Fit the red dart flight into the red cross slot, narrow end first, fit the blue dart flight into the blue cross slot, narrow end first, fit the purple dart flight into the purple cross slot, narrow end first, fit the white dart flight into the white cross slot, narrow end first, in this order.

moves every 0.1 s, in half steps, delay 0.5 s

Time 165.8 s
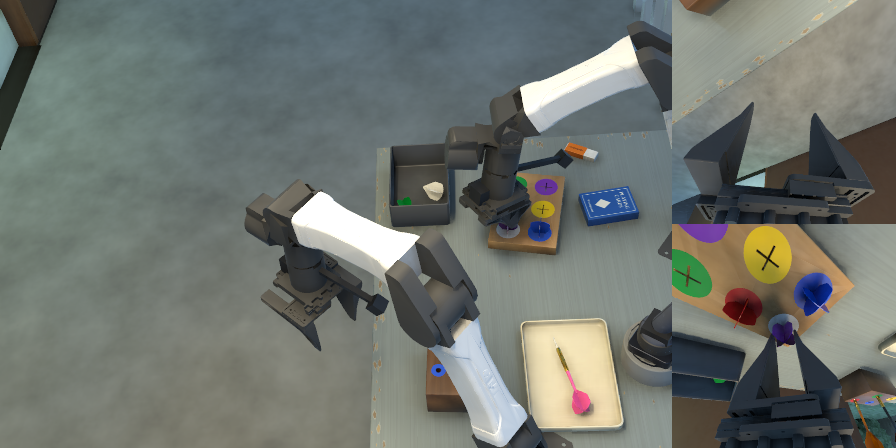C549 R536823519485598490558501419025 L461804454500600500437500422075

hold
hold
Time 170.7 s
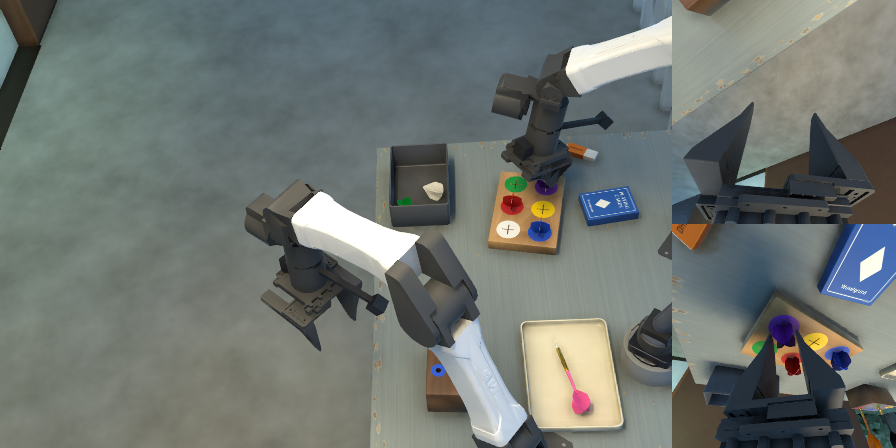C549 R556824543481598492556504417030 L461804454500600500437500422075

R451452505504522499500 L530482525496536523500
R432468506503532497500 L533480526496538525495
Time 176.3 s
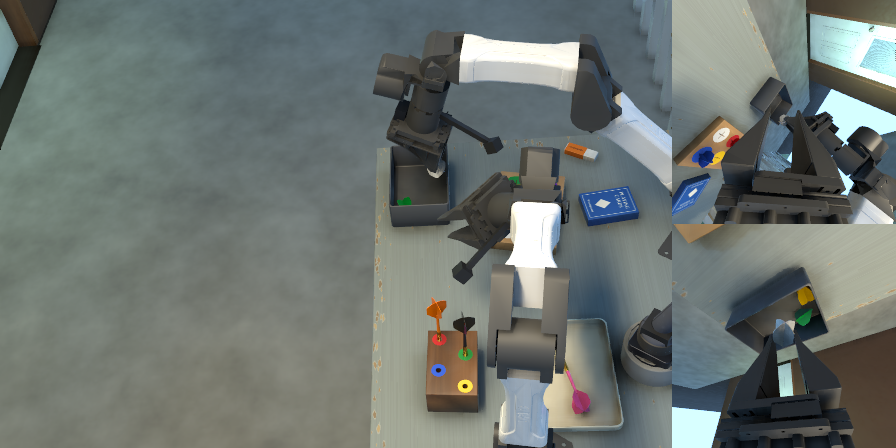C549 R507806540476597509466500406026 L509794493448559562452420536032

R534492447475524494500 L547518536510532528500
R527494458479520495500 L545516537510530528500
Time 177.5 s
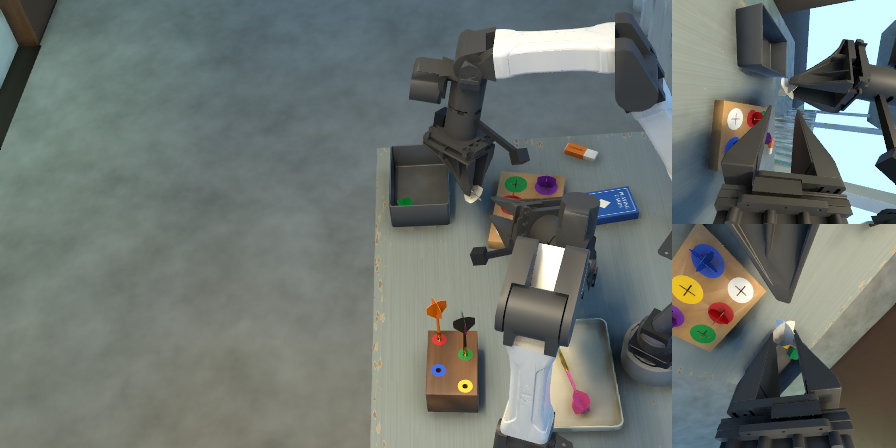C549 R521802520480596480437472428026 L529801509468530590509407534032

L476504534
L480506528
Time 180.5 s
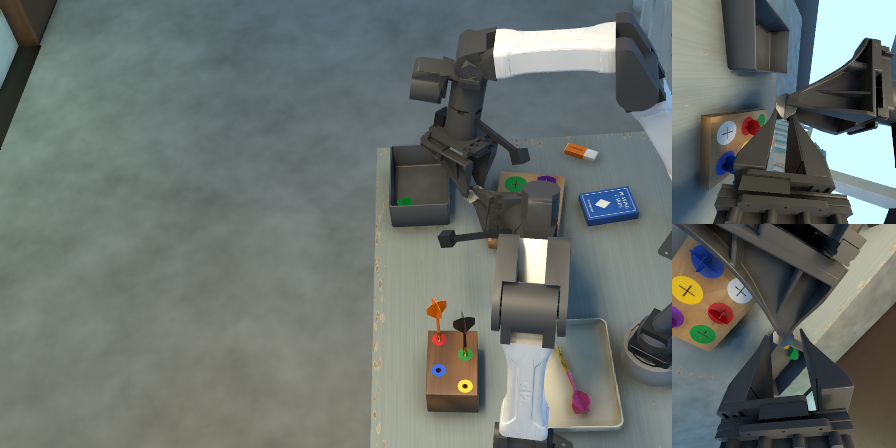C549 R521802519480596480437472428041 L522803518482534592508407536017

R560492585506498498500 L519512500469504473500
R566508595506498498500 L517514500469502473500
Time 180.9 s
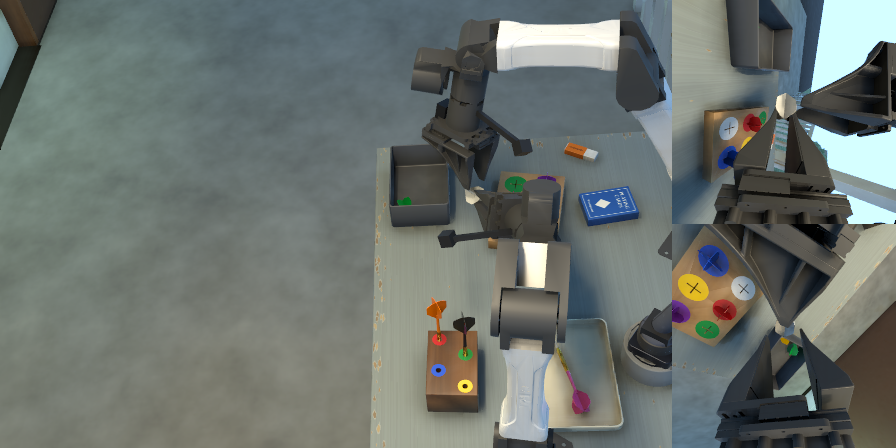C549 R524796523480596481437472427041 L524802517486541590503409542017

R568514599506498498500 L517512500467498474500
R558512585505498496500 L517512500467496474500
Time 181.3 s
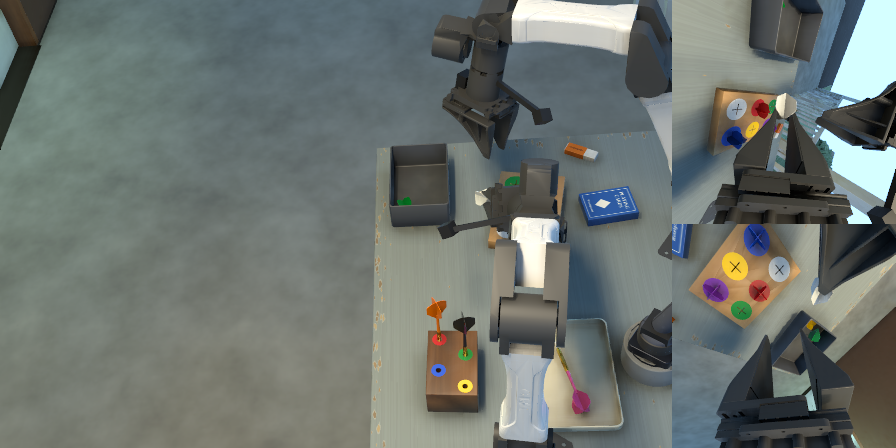C549 R535796541482597485437476426041 L527805517496560580490420560017

R514504521 L515512499467490474500
R505502507500498500500 L514512497467490474500
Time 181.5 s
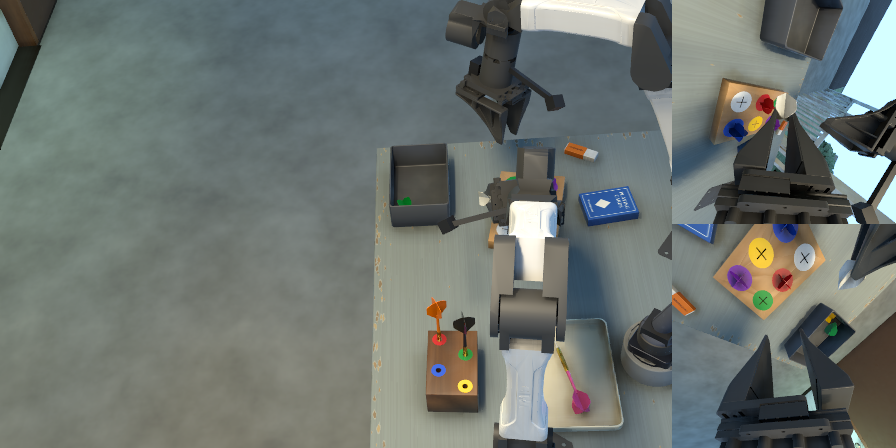C549 R542798550482598487437479425041 L529806517501568573483428568017

R503500501 L515512499467488474500
L515512499468488476500
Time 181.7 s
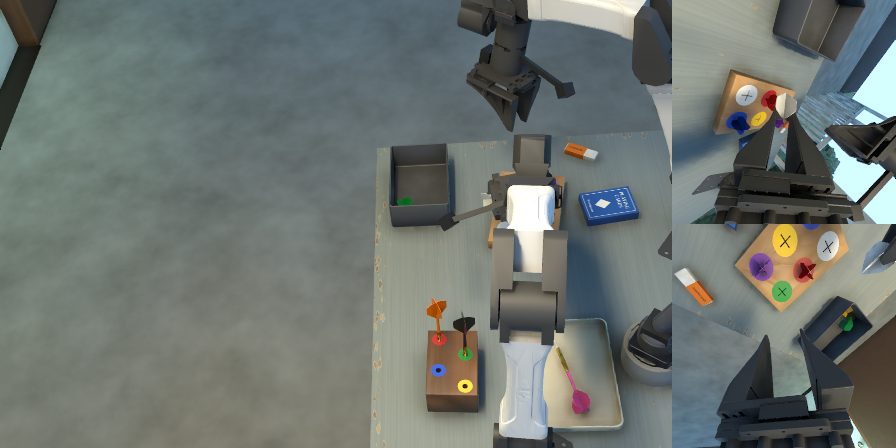C549 R546799557484598488438480424041 L530807517506575565476437574017

L515514499468488476500
L514514497466486476500
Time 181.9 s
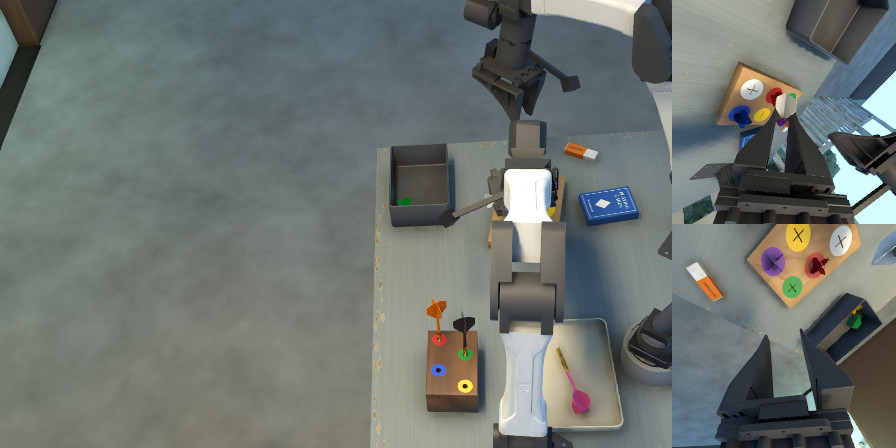C549 R548799559484598488438480424041 L531807517510580560471445578017

L515516499467486478500
L513518500467484478500
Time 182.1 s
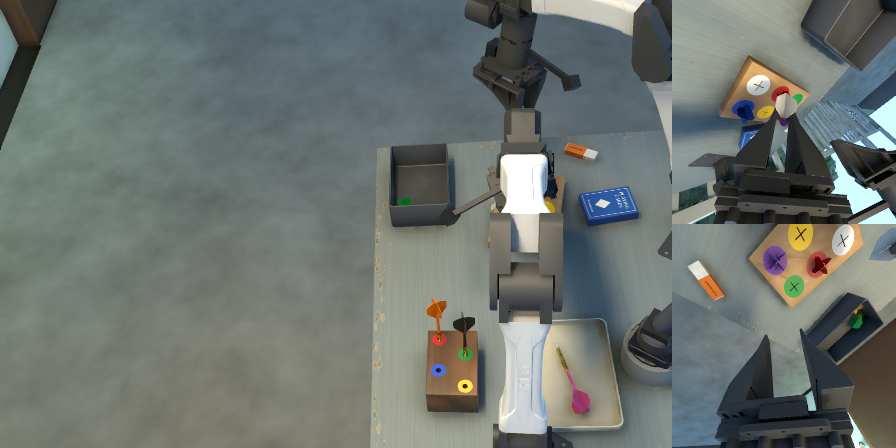C549 R548799559484598488438480424041 L533809517516585549463459583017

L513522500469484479500
L511526500472486482500
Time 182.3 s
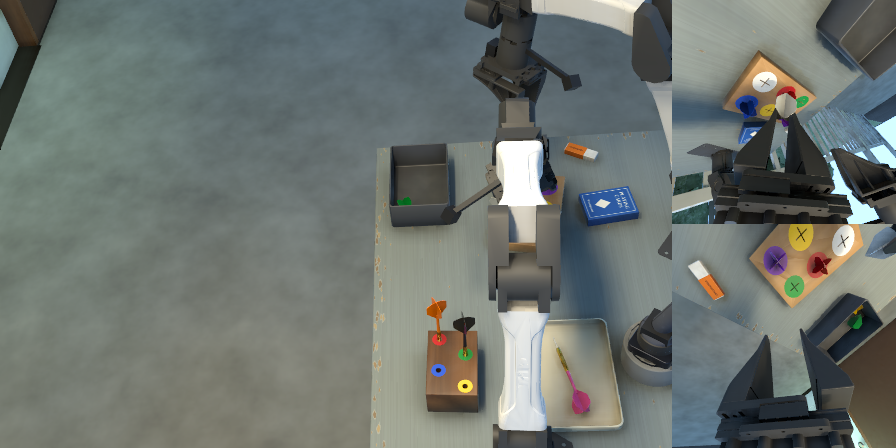C549 R548799559484598488438480424041 L534810517521589541457471585017

L508528499481492488500
L504522501
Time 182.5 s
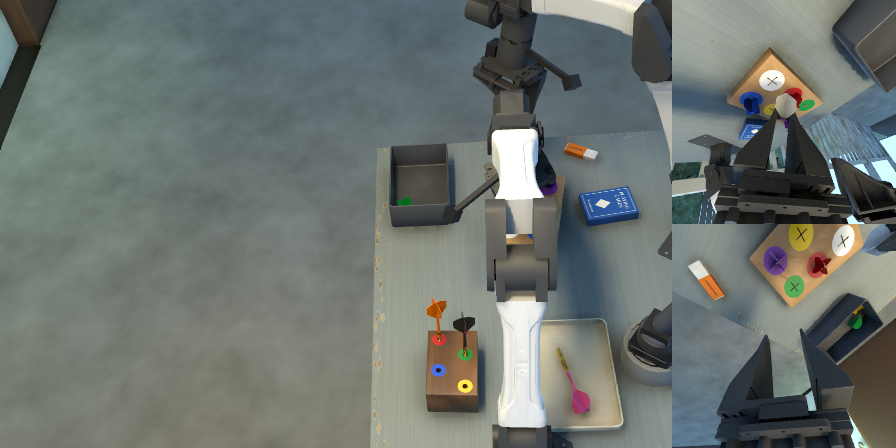C549 R548799559484598488438480424041 L535811517526591532451484586017

L502512499
hold
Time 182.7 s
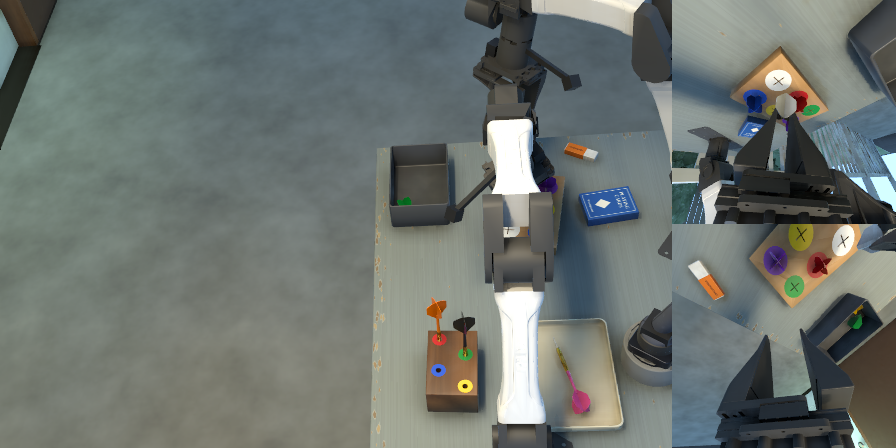C549 R548799559484598488438480424041 L537813517531592525446496584017

hold
L502506499499494498500
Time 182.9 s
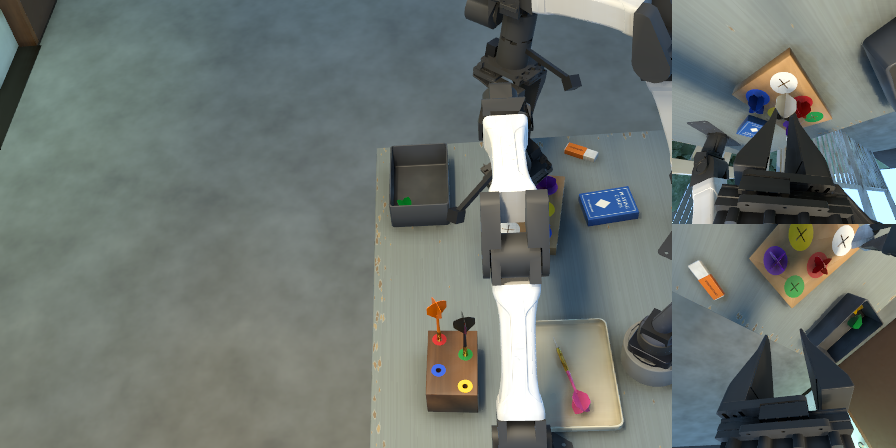C549 R548799559484598488438480424041 L537816518534592519443504582017

L504510499499492498500
L502512499499492498500
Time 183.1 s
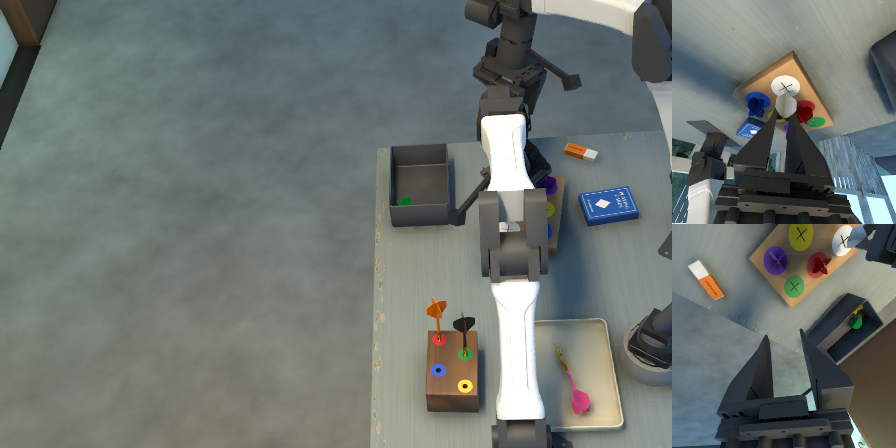C549 R548799559484598488438480424041 L538817518535592519443505582017

L500508500
L502506499
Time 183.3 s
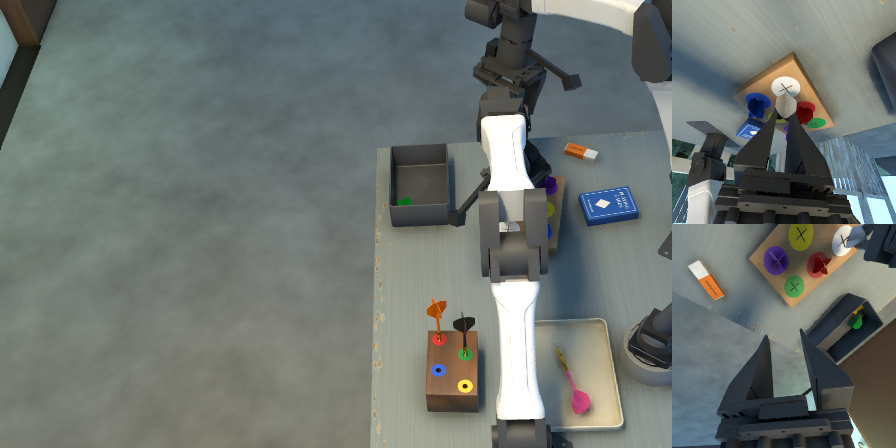C549 R548799559484598488438480424041 L538817518535592518443505582017

hold
hold
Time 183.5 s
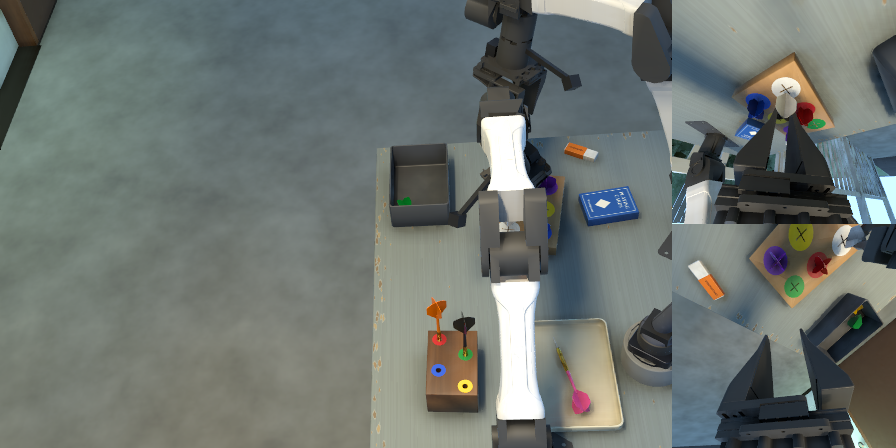C549 R548799559484598488438480424041 L538818517535592519442506581017

L501496502500502500500
L499494503
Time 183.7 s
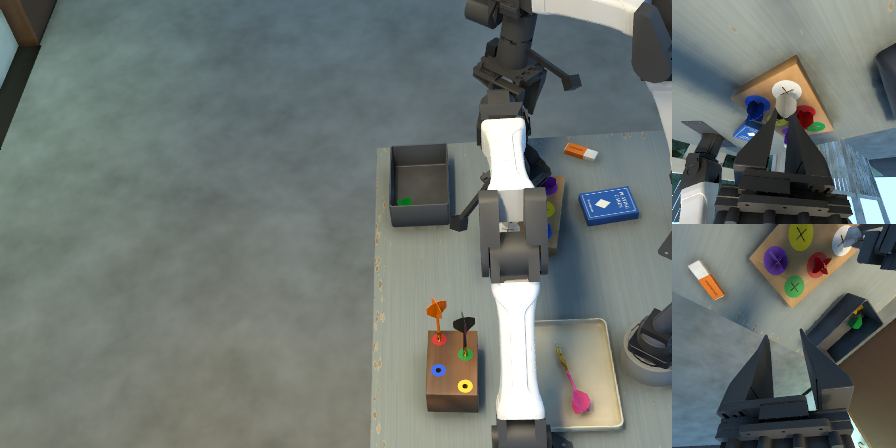C549 R548799559484598488438480424041 L538819517535592519440506580017

hold
L502502499
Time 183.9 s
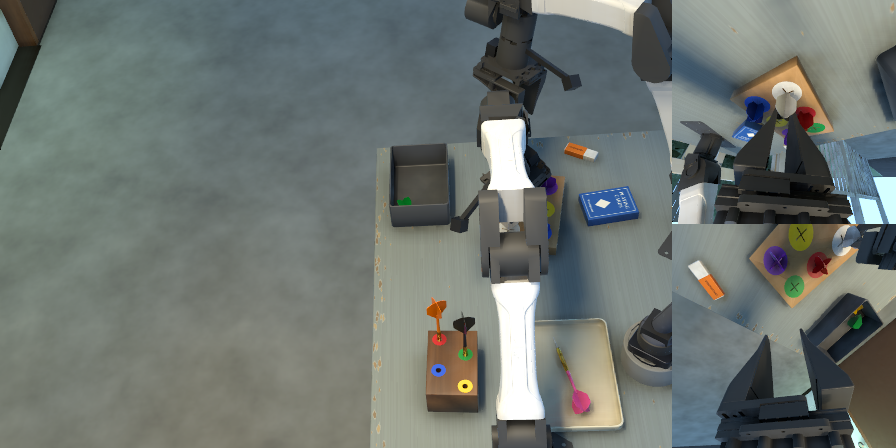C549 R548799559484598488438480424041 L538819517535592519440506580017

L502508499
L500512500
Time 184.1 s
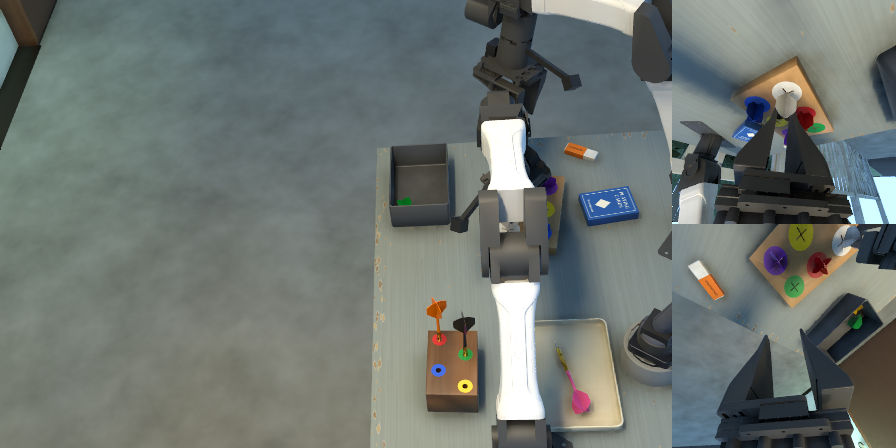C549 R548799559484598488438480424041 L538819517535592519440506580017

L500508500
hold
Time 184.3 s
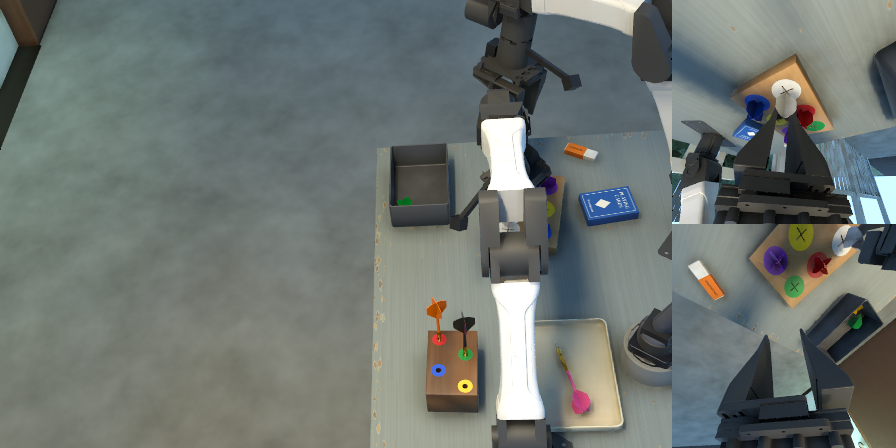C549 R548799559484598488438480424041 L538818518535592519440506580017

hold
hold
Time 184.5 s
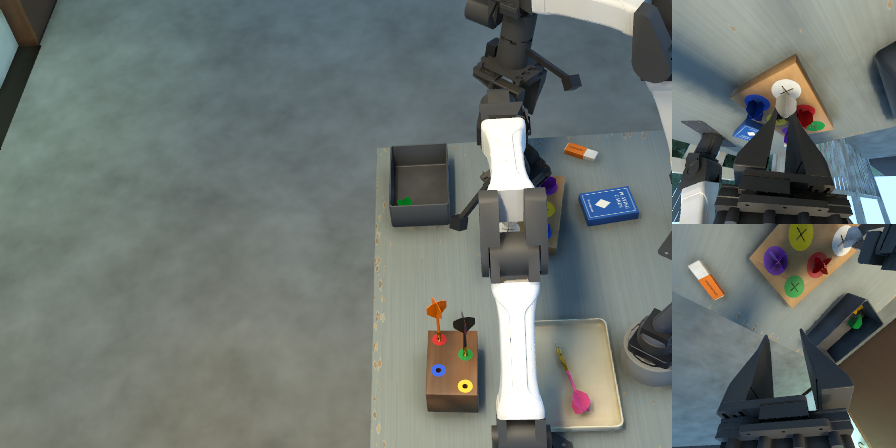C549 R548799559484598488438480424041 L538819517535592519440506580017

L500504500501502497500
L500510500
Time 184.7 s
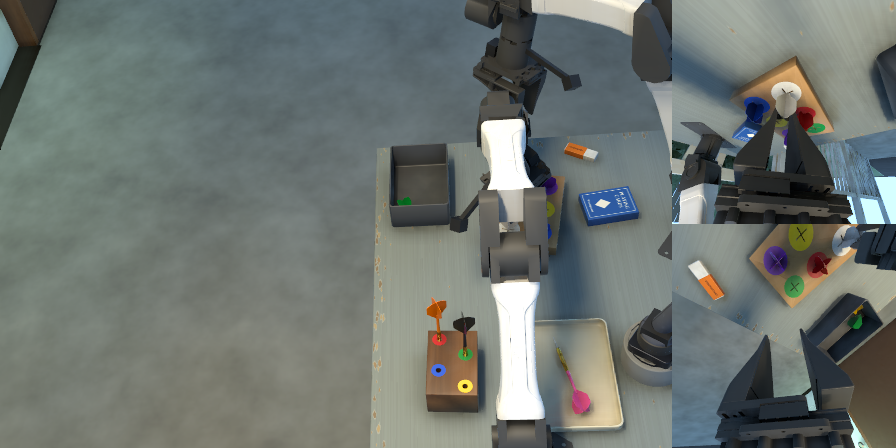C549 R548799559484598488438480424041 L538820517535592519440506580017

L500512500501504496500
L500512500501504496513
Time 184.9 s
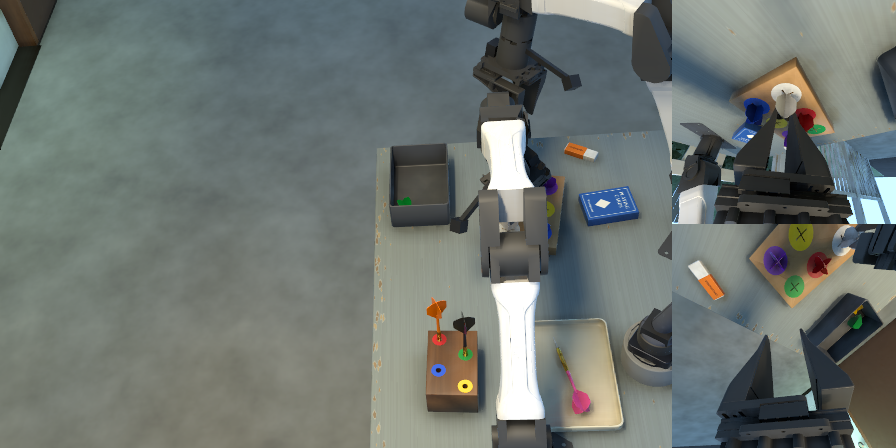C549 R548799559484598488438480424041 L538820517535592519440506580017

hold
hold
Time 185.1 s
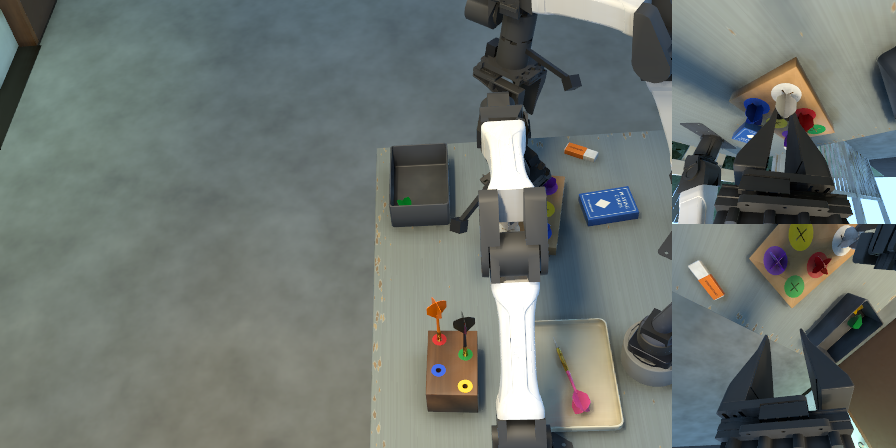C549 R548799559484598488438480424041 L538820517535592519441506580017

hold
hold
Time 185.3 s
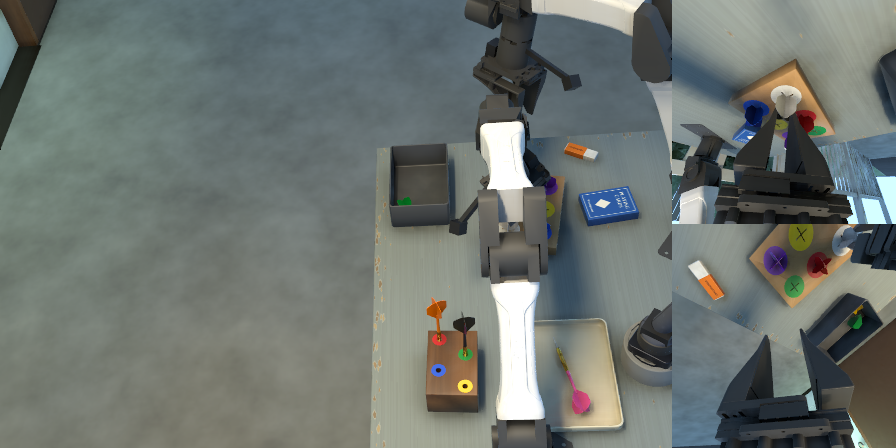C549 R548799559484598488438480424041 L538822517536591519441506581017

hold
L500488500
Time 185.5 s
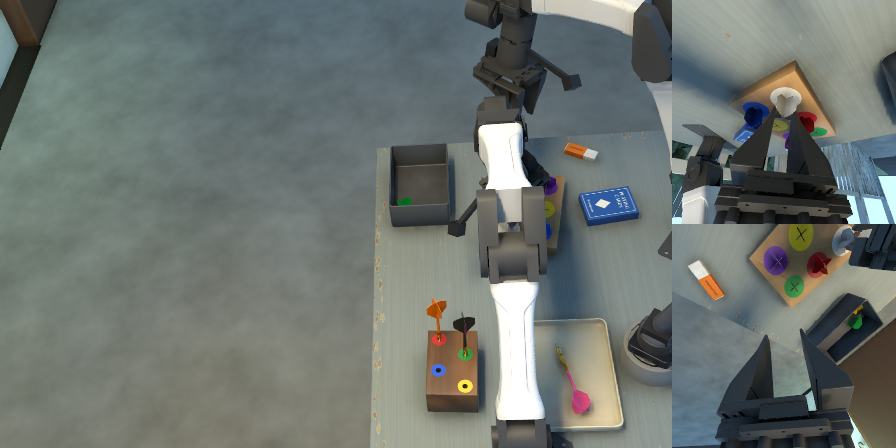C549 R548799559484598488438480424041 L538822517538591519442507581030

L502472499
L502454499
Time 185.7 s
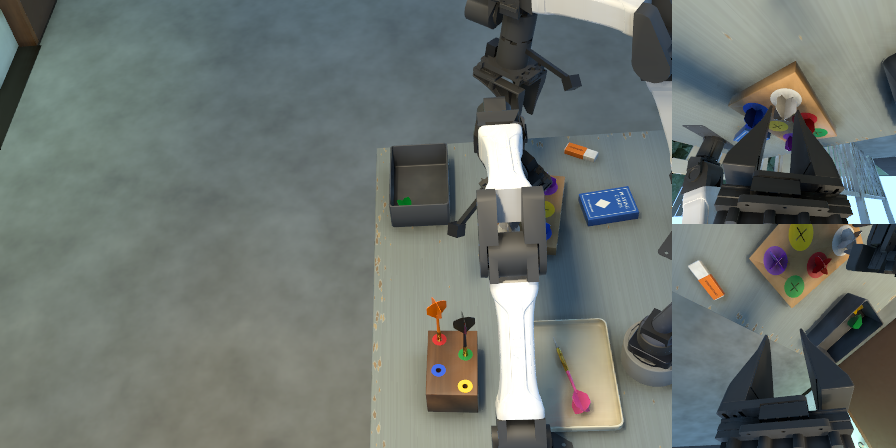C549 R548799559484598488438480424041 L538822517538591519442507581030

L500442500
L500444500
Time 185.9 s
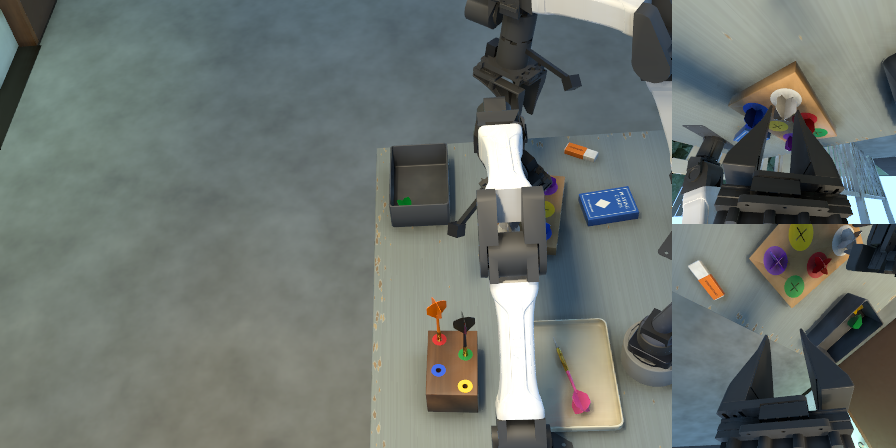C549 R548799559484598488438480424041 L538822517538591519442507581030

L499456498
L499474498
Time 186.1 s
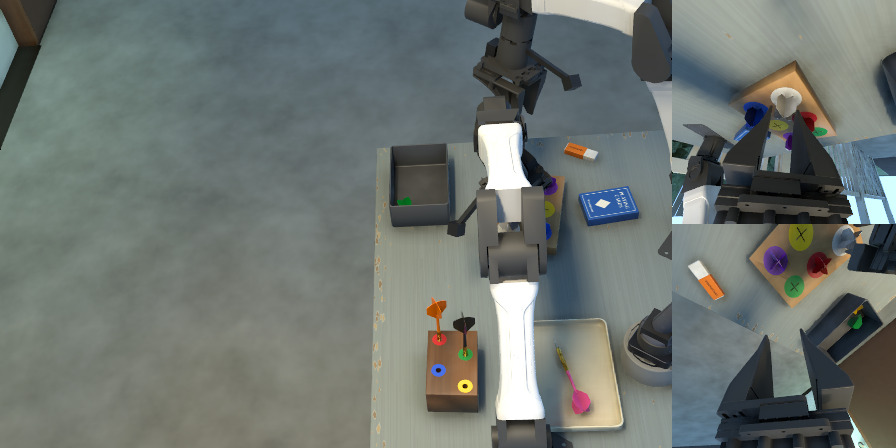C549 R548799559484598488438480424041 L538821517538591519442507581030

hold
hold
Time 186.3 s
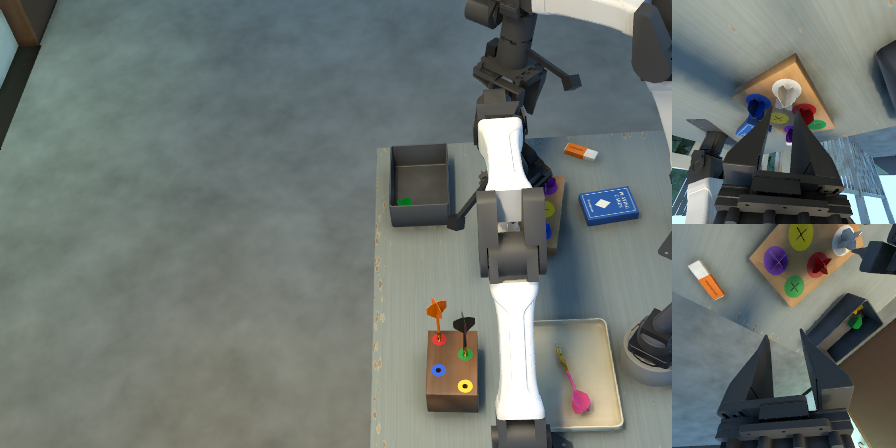C549 R548799559484598488438480424041 L538815517538591519442507581030

hold
hold
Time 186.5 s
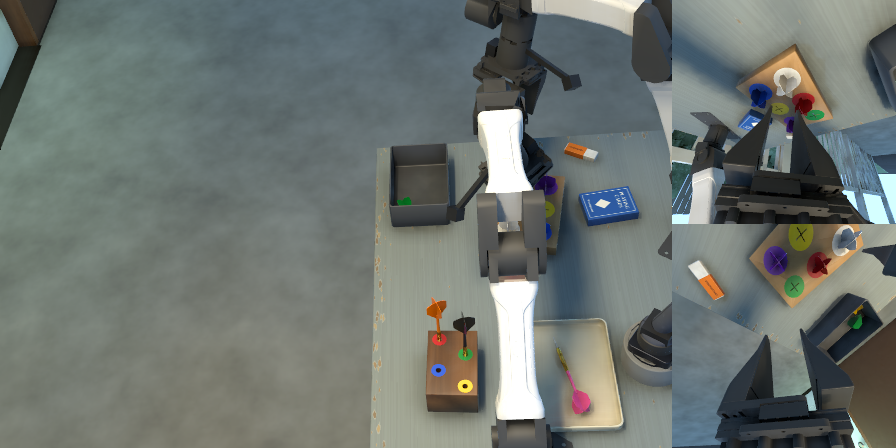C549 R548799559484598488438480424041 L537810517538591519442507581030

hold
hold
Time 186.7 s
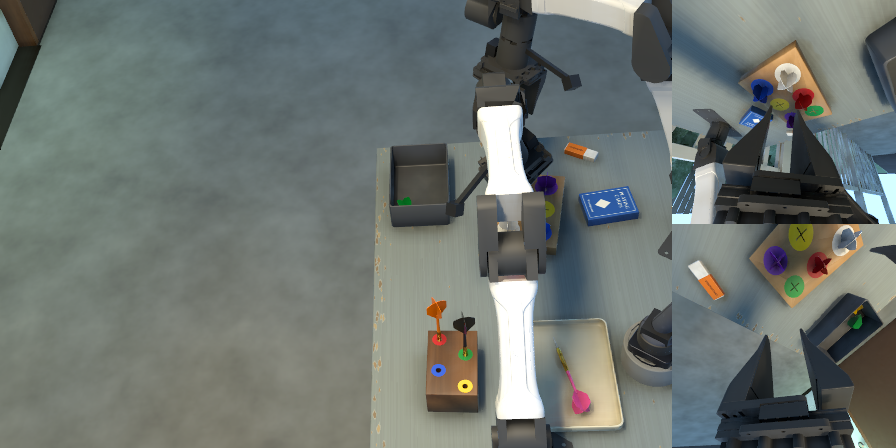C549 R548799559484598488438480424041 L537809517538591519442507581030

hold
hold
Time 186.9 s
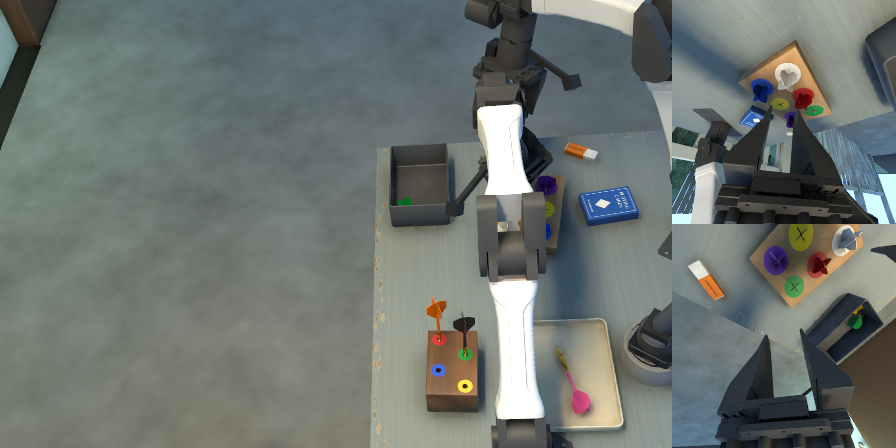C549 R548799559484598488438480424041 L537809517538591519442507581030

hold
hold
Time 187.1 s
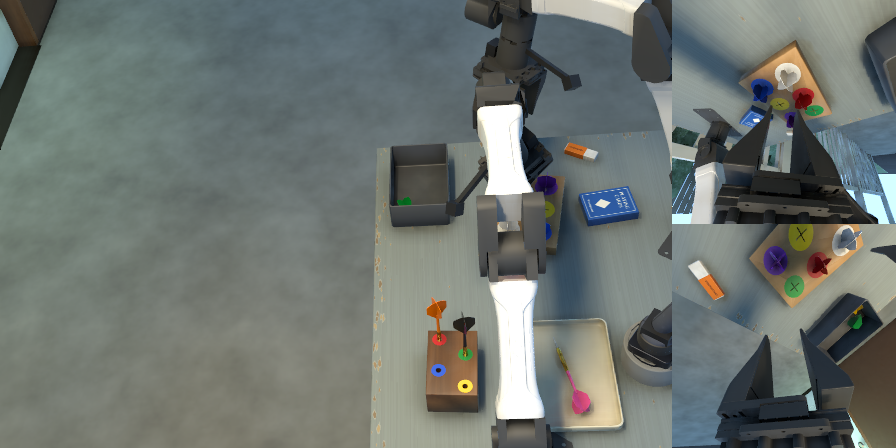C549 R548799559484598488438480424041 L537809517538591519442507581030

hold
hold
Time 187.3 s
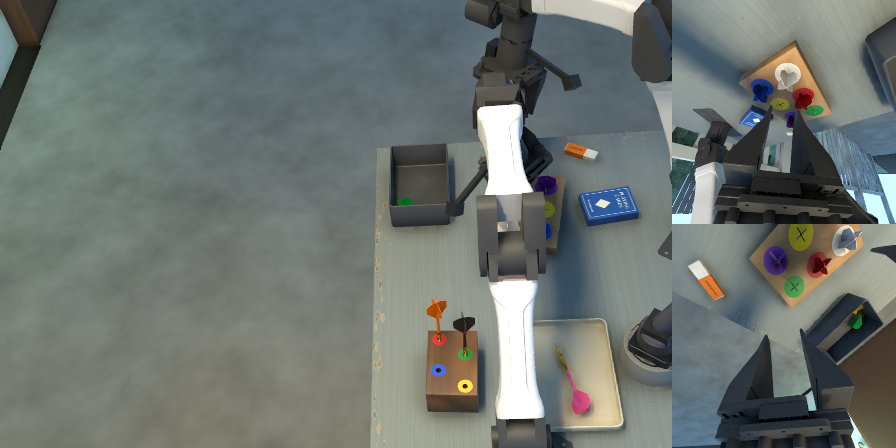C549 R548799559484598488438480424041 L537809517538591519442507581030

hold
